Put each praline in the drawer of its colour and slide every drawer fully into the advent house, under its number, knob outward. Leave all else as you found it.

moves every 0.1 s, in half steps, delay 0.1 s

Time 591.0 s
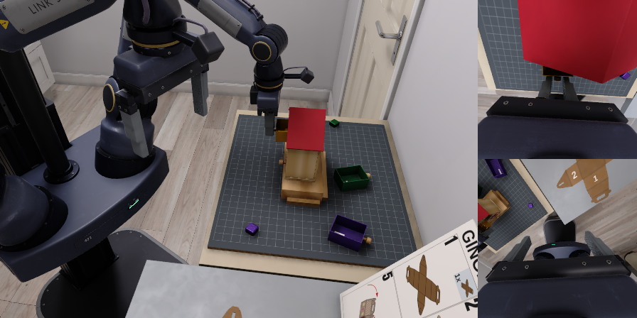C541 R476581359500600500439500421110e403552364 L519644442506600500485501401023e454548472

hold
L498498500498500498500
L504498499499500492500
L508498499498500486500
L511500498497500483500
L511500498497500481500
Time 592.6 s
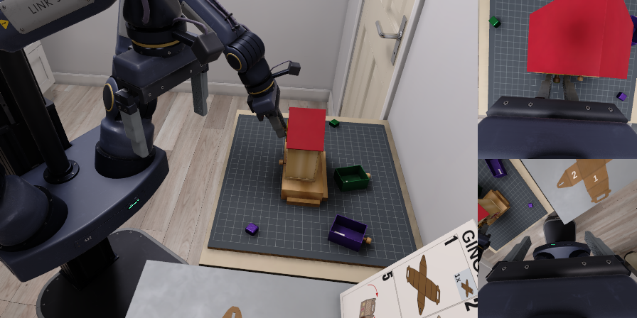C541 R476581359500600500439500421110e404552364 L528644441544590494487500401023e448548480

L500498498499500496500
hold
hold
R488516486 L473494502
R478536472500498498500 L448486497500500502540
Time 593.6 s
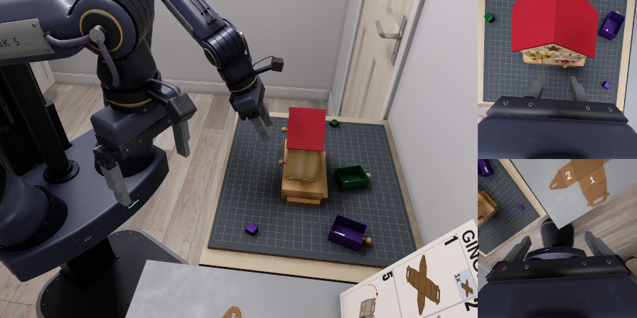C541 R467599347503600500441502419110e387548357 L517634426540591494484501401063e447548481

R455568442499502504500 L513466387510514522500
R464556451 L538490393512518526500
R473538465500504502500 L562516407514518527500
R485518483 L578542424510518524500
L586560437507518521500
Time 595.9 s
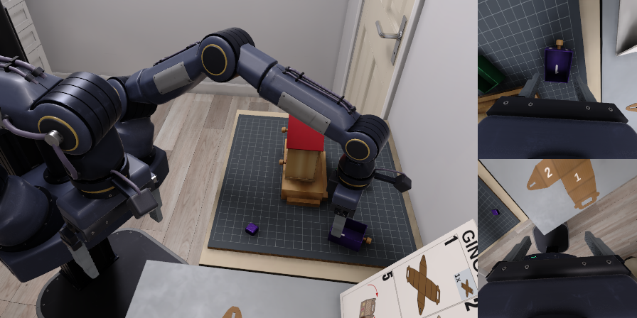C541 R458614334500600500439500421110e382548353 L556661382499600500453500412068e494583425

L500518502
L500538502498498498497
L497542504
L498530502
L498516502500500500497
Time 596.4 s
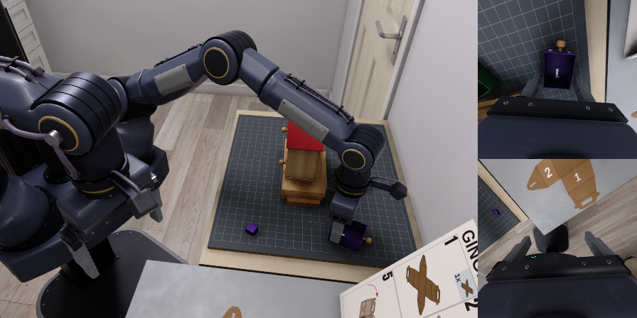C541 R458614334500600500439500421110e382548353 L556668382500600500454500411065e494584425

hold
L498498500500500500497
hold
L498498500500500500497
hold
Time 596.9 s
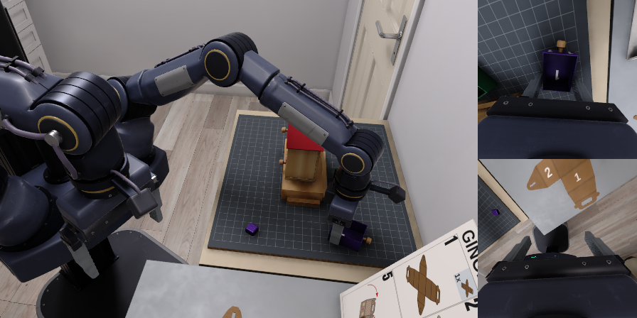C541 R458614334500600500439500421110e382548353 L556670382500600500454500411056e495585425

L498498502500500500497
hold
L498498502500500500497
L500494500500502500500
L498478502500506500500
L493460503500514500500
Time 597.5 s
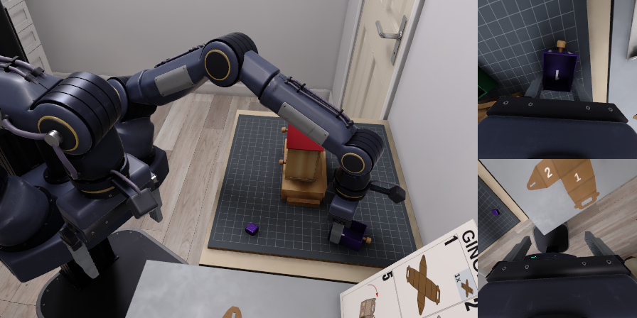C541 R458614334500600500439500421110e382548353 L556669382500600500453500412053e495585425

L483450503500538500500
L475454504500566500500
L471464505500584500500
L468476507500590500500
L466486509500592500500
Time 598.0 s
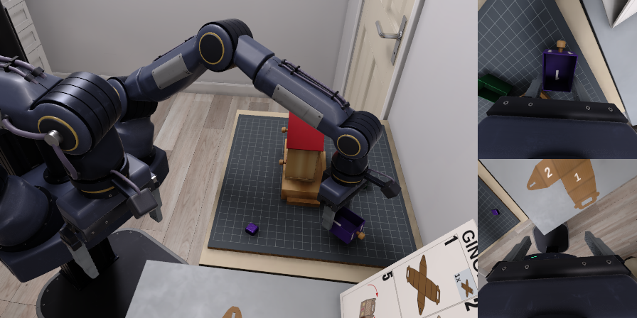C541 R458614334500600500439500421110e382548353 L552659383500600500421500439053e492578429

L464492510500592500500
L464498510500592500500
L464506510500592500500
L464516510500592502500
L466522510500592502500
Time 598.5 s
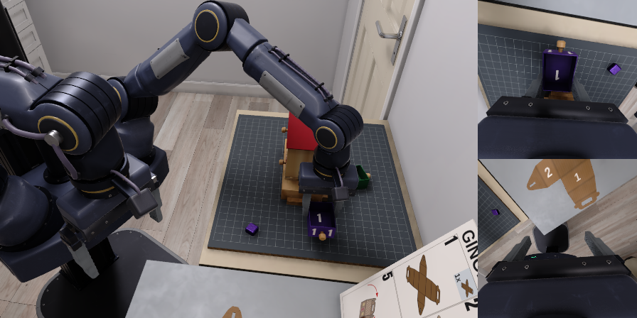C541 R458614334500600500439500421110e382548353 L543658385500600500401500517053e490573437

L472534508500582500500
L479542505500568500500
L487540504500540500500
L496530501498516500513
L498516502
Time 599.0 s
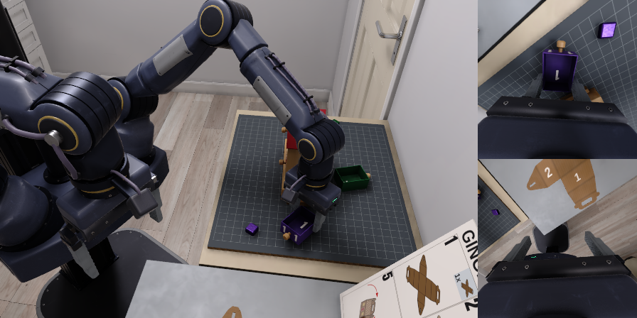C541 R458614334500600500439500421110e382548353 L537668387499600500432499574053e493574441

L498506502500500500500
hold
L498498500
hold
hold
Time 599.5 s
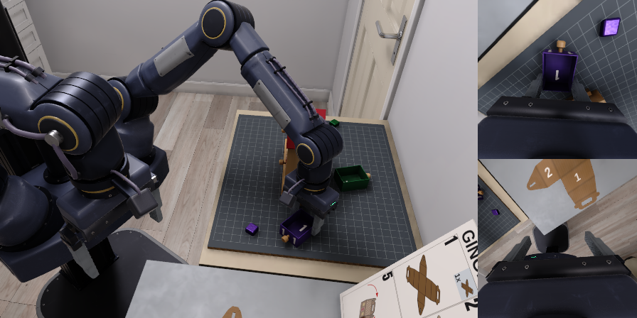C541 R458614334500600500439500421110e382548353 L537670387499600500433499574056e493575441

hold
hold
hold
L498472500
L496446501
L480434499500496500500
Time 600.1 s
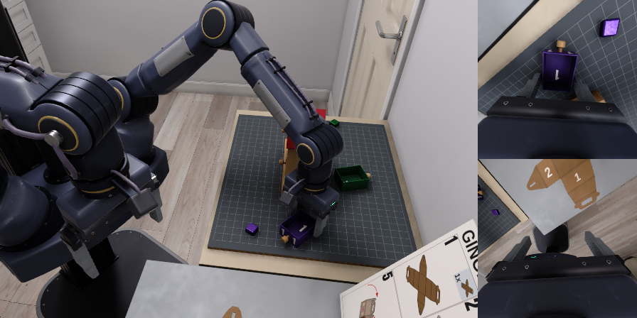C541 R458614334500600500439500421110e382548353 L537668387499600500433499574066e493574441

L460440497502492500471
L428456494504488501500
L402472492504486499500
L392502494502486498500
L399524495498486500500
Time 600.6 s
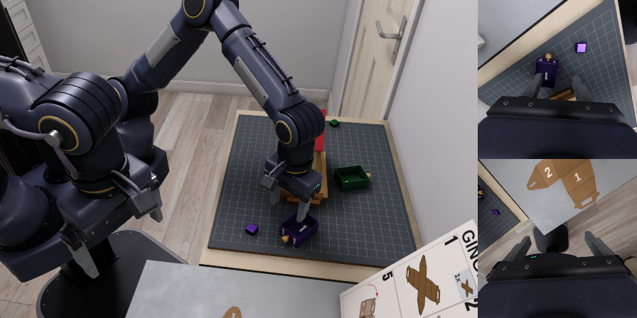C541 R458614334500600500439500421110e382548353 L520655385500600502426499568046e482562444

L425540500496488499500
R498498502 L453542500496492501500
L480526501
hold
hold
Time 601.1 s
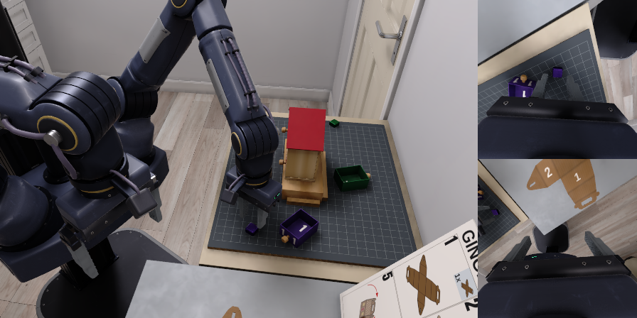C541 R458614334500600500439500421110e382548353 L507663385500600500421500562037e480561444

hold
L500520500500498500500
L500540500500496498497
L498544500
L498530500
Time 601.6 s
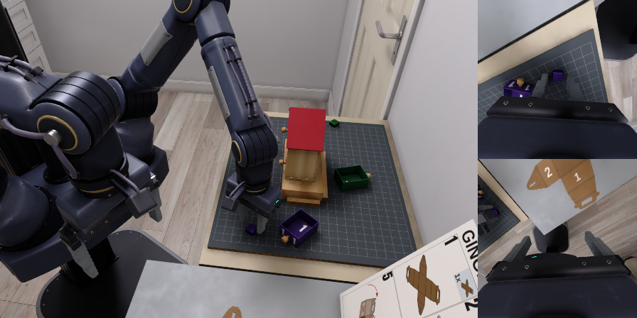C541 R458614334500600500439500421110e382548353 L507669384500600500420500561037e481562442

L498516502
L500506502500500500497
hold
L498498502500500500497
hold
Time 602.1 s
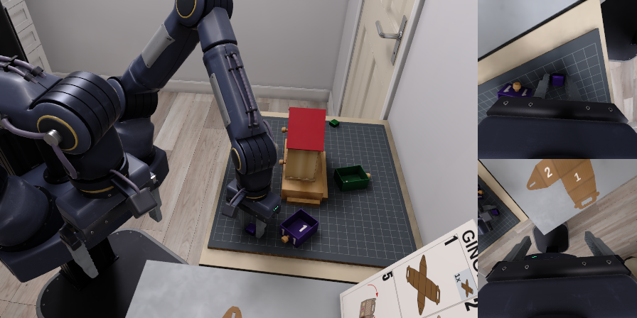C541 R458614334500600500439500421110e382548353 L507672384500600500420500560028e482564440

L498498500500500500497
hold
L498498500500500500497
hold
L500496502
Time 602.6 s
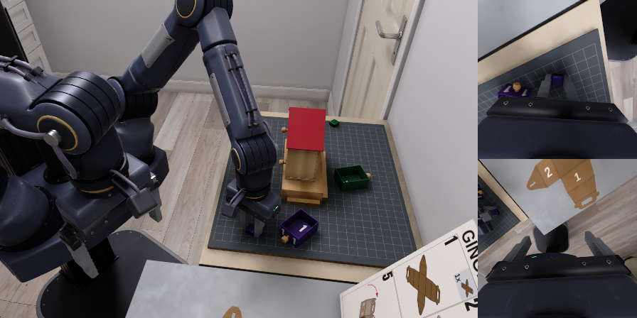C541 R458614334500600500439500421110e382548353 L507672384500600500420500560023e482564440

L502480502500496500500
L506458501500490498500
L520442499503466496500
L536438500503440492500
L551444500501420492500
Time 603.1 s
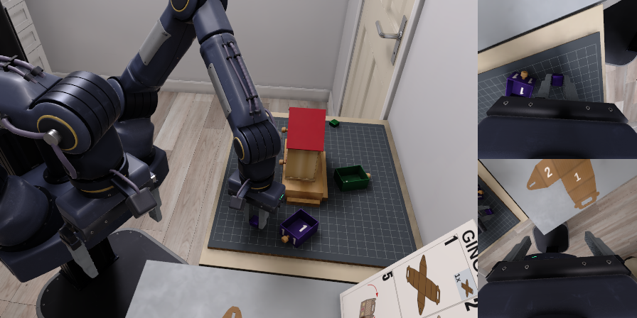C541 R458614334500600500439500421110e382548353 L511662384502600502409501540023e479561442

L557456501499412496500
L559472500496412499500
L561484500493412503500
L559496498493412503500
L555510497495416503500
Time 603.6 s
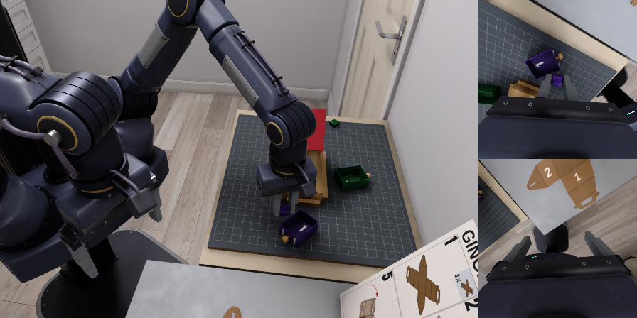C541 R458614334500600500439500421110e382548353 L527655384501600500407501462023e480562438

L541522497498436502500
L526530500500458502500
L510522500500478500500
hold
L498498500
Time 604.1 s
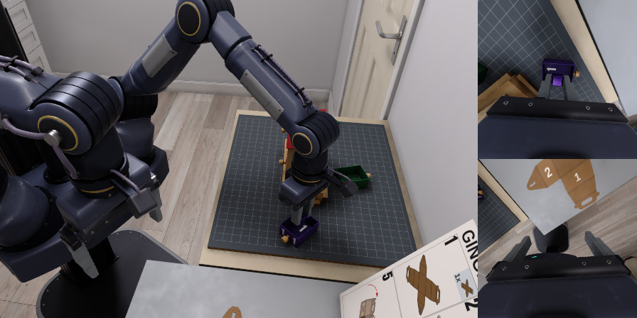C541 R458614334500600500439500421110e382548353 L533660384500600500426500433023e483567433

hold
L498504502
L498526500
L498550500
L498554502
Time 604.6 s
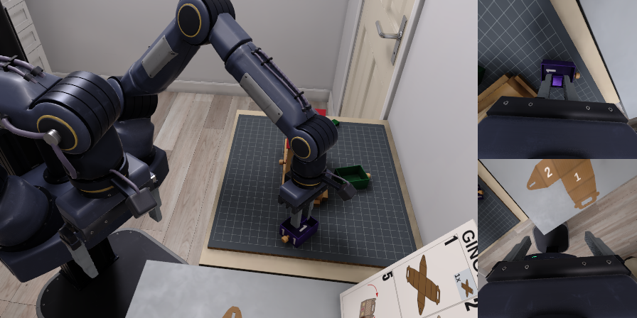C541 R458614334500600500439500421110e382548353 L533666383500600500426500433023e484569432

L500538502500502500508
L500520502
hold
hold
hold
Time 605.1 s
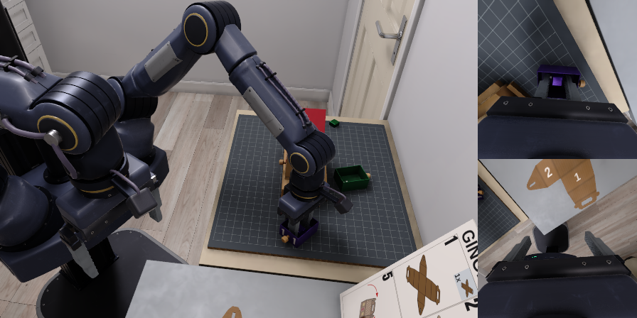C541 R458614334500600500439500421110e382548353 L533671384500600500425500434031e486571430

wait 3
L498468502
L496438499502496498500
L491414494507476493500
L483412491514452488497
L476424488517434481500
